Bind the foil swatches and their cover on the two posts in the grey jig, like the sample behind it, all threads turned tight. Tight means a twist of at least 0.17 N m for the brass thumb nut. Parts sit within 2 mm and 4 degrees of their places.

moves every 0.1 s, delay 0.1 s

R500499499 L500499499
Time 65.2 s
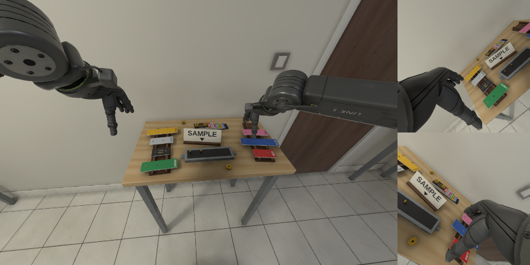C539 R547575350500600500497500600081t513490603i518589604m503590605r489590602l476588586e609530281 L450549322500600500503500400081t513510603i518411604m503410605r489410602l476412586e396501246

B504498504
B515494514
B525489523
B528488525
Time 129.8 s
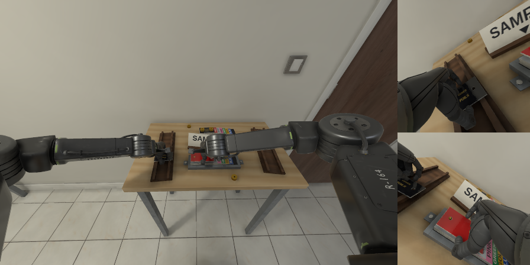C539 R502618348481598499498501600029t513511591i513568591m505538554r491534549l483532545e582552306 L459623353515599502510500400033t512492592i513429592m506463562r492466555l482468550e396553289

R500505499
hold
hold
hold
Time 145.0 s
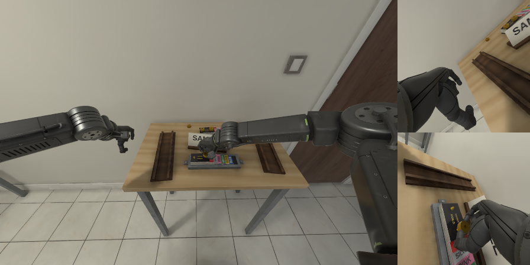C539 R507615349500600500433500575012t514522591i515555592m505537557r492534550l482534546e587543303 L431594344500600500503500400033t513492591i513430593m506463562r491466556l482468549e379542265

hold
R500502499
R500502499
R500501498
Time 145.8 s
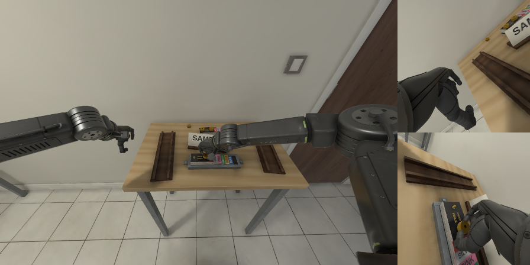C539 R507617348500600500434500575012t514522591i515555592m505537557r492534550l482534546e587544303 L431594344500600500503500400033t513492591i513430593m506463562r491466556l482468549e379542265

R501501499
R500501499
hold
hold
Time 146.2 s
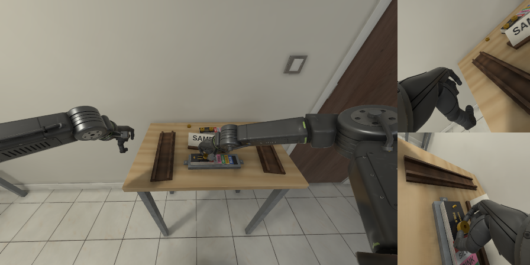C539 R507617348500600500434500575012t515522591i515555592m505537557r492534550l482534546e587545303 L431594344500600500503500400033t513492591i513430593m506463562r491466556l482468549e379542265

R501500499499521500500
R501500499499542499500t499502499
R500500499500559500500
R500499499501567500500t499502499i501494498l500500499e462504516
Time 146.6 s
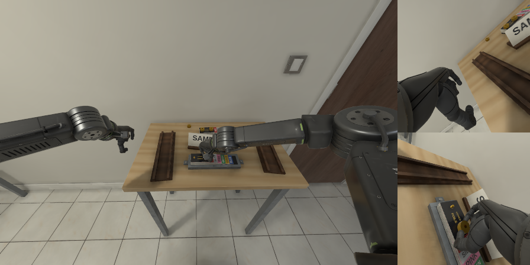C539 R507617348501600498460502592011t514522591i515555592m505537557r492534550l482534546e584546305 L431594344500600500503500400033t513492591i513430593m506463562r491466556l482468549e380542265

R500499499502569500500t500503499m500500499r500501499e445488517
R500499499502570499500t500504498i501493497m500500498r500501498l500501498e431470514
R500499498502570499500e421459508
R501499498501571498500t501505498i501492497m500500498r500501498e414459501
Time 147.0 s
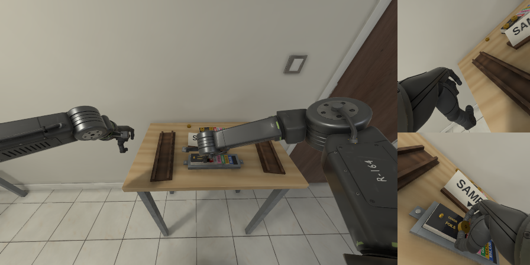C539 R507617348499600498531502595011t513522591i515555591m505537555r492535549l482535544e566540309 L431594344500600500503500400033t513492591i513430593m506463562r491466556l482468549e379542265

R501499498501571498500m500501498l500501499e415467495
R501498499501571498500e420479491
R501499498501571498500e423490488
R501498498502568499500e427495484
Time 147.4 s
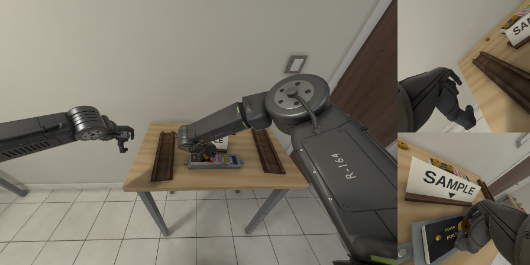C539 R508617348500600498583501556012t514522590i515555591m505538553r492536547l481535543e548532308 L431594344500600500503500400033t513492591i513430593m506463562r491466556l482468549e380542265

R499498498502550500500e444499486
hold
R499498499
R500498499501504500500
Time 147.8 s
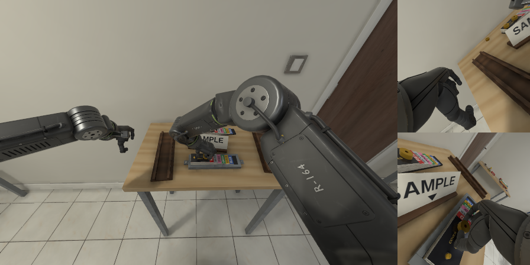C539 R508617348500600500600500507012t514522591i515555592m505538553r492536547l481535543e529530303 L431594344500600500503500400033t513492591i513430593m506463562r491466556l482468549e380542265

hold
hold
R500499499500498500500t501504498i501494497
R501499499500493500500t500501499i500498499e505500502
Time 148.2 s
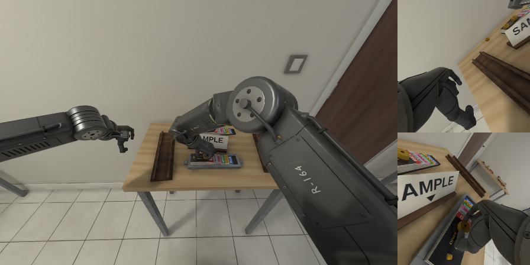C539 R507617348500600500600500506012t513522591i515555592m505538553r492536547l481535543e528531303 L431594344500600500503500400033t513492591i513430593m506463562r491466556l482468549e380542265

R501499499500475500500t500499500i500501500e521496505
R501499499500454500500t500498500i500501500e541496510
R501499499500438500500t500497500i500502500e556497511
R500499499500430501500t499497500i500503500e560495508
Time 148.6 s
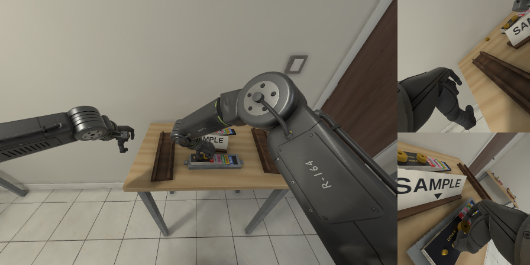C539 R508617348501600499591499541014t514520591i515557592m505538553r492536547l481535543e538529306 L431594344500600500503500400033t513492591i513430593m506463562r491466556l482468549e380542265

R499499499500427502500t499497500e566500506
R499498498500426501500t499497500i500502500e576512505
R499498498500425501500e578517501
R500498498500425501500t500501500i499501500m500499504r500500501l500499503e578520496
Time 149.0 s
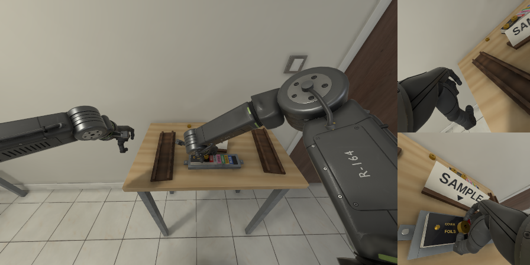C539 R507617349501600499536501593019t513517591i515559592m505538553r492536547l481535543e559531308 L431594344500600500503500400033t513492591i513430593m506463562r491466556l482468549e380542265

R501498499501425501500m500499506r500498505e570518491
R501499498501426501500t501501500m500499506r500499504l501498504e562521489
R502499498501430501500m500500505l501499502e552520488
R502500498500434501500t501500500m500500504r500500502e536513490
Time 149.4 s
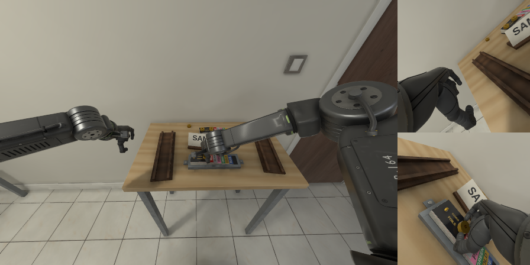C539 R507617348502600498469502595018t513518591i514560592m505537559r492535551l482534547e574535306 L431594344500600500503500400033t513492591i513430593m506463562r491466556l482468549e379542265

R502499500501447502500l500500501
R501497502502466503500r500500502
R500497502502483503500l500500501
Rr500500502l500500501
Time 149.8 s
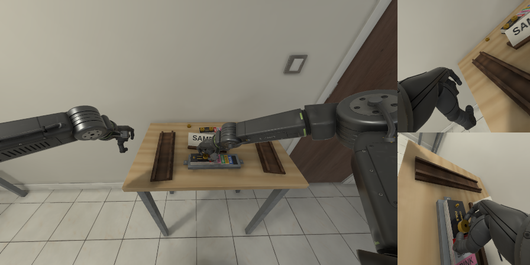C539 R507617348501600500424501565018t514518591i514560592m505537562r492535553l482534548e584537303 L431594344500600500503500400033t513492591i513430593m506463562r491466556l482468549e379542265

Rl500500501
hold
Rr500499501
Rl501499501
Rt501505500i501494500
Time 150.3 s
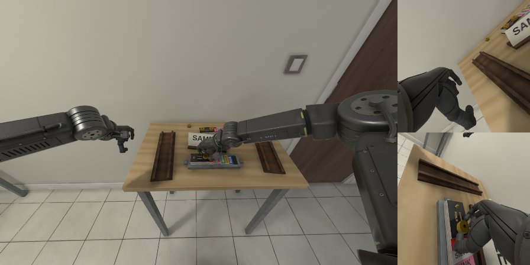C539 R507617349500600500423500563018t514518591i514560592m505537562r492534555l482533549e584537303 L431594344500600500503500400033t513492591i513430593m506463562r491466556l482468549e379542265

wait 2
Rt500499499i500499499
Rt500502499i500497498m500500499r500500499l500500499
Rt500505498i501494497m500500497r500500497l500500498
Rt500506498
Rt500507498i501493498m500500497l501500498
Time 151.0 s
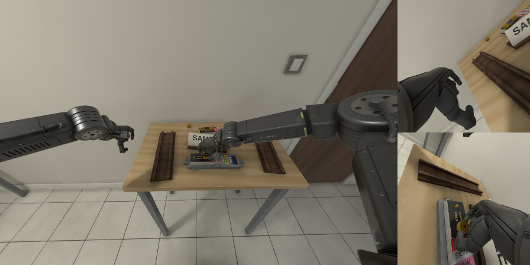C539 R507617349500600500423500563012t514522590i515555591m505537560r492534554l482533549e584538303 L431594344500600500503500400033t513492591i513430593m506463562r491466556l482468549e380542265

Ri501493497m500500497r500500498l501501498
Rr500500498
R501500498500509499500m500500497r500500498l500500498e501506501
R501500498499527499500
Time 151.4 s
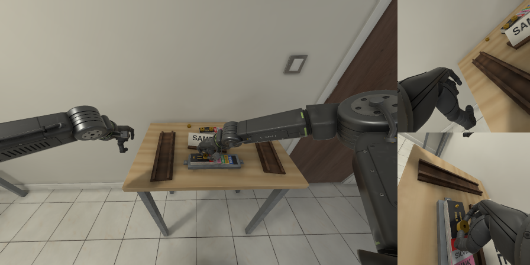C539 R507617349500600500423500563011t514522591i515555592m505537557r492534552l483533547e584537303 L431594344500600500503500400033t513492591i513430593m506463562r491466556l482468549e379542265

R501500498500545499500m500500498r500500498l500500498
R500500499501558500500t501506498i501492497m500500498r500500498
R500499499502566501500
R500499499502569501500m500501498r500501498l500501499e459507516
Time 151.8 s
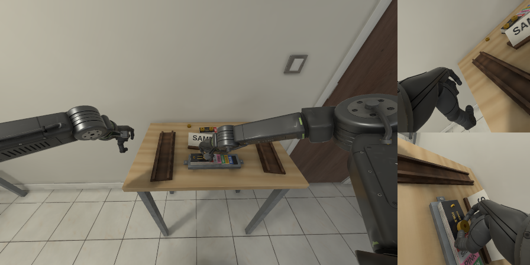C539 R507617348502600498450502586011t514523590i514556591m505537555r492534550l482533545e583540304 L431594344500600500503500400033t513492591i513430593m506463562r491466556l482468549e380542265

R500499499502571500500e442490515
R500500499502571499500e429476511
R500500498501571499500e419469505
R500499499501571498500r499501499l500501499e416472499
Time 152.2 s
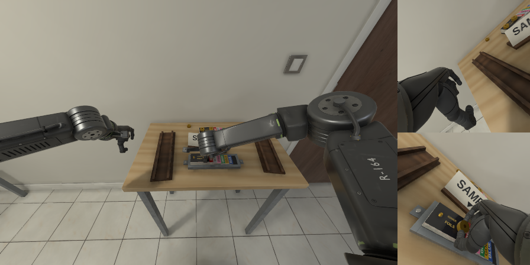C539 R507617348500600498530502595011t514522591i514555592m505538553r492534548l482534544e563536309 L431594344500600500503500400033t513492591i513430593m506463562r491466556l482468549e379542265

R500499499501571498500e422482495
R500499499501571498500e425491492
R500499499501565499500e432495489
R499499499501546499500
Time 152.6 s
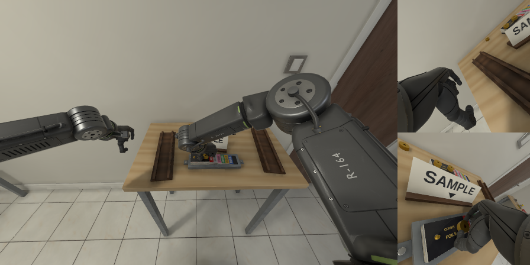C539 R508617349500600499582501557011t514522590i514555592m505538553r491535547l482535543e546532308 L431594344500600500503500400033t513492591i513430593m506463562r491466556l482468549e380542265

R499498499501526500500
R500499499501511500500
R500499499
hold
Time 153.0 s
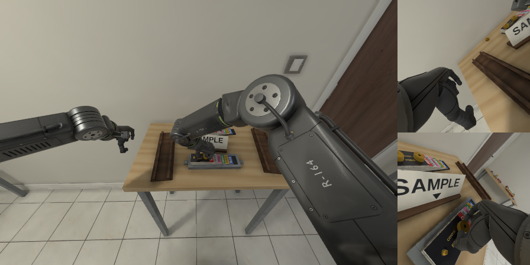C539 R508617348500600499598500521011t514523590i514555592m505538553r491535547l482535543e534531305 L431594344500600500503500400033t513492591i513430593m506463562r491466556l482468549e380542265

hold
R500499499500498500500t501504499i501495498r500501500
R500499499500493500500t500501500i500499500r500501500
R501500499500476500500t500499500i500501500r500499500e520499504
